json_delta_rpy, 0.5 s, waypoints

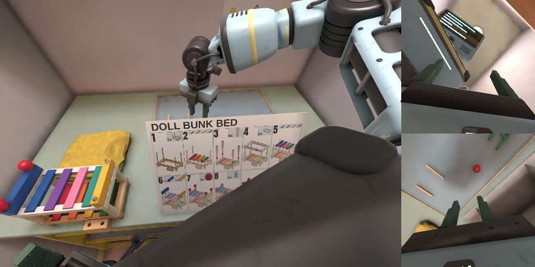R 530 -245 157, 0 0 -100, -87 -49 0, 42. L 225 92 306, 0 -20 98, 77 63 13, 110. Base. Head -30 50. Camera 160 -39 551, 56 -32 -76, -50 -87 0

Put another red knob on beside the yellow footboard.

{"right": {"position": {"x": 2.9, "y": -52.3, "z": -43.6}, "rotation": {"roll": 0.1, "pitch": 0.1, "yaw": 37.2}}, "left": {"position": {"x": 0.0, "y": 0.2, "z": 0.2}}, "base": {"forward": 0.0, "left": -0.1, "turn_left": 0.0}}
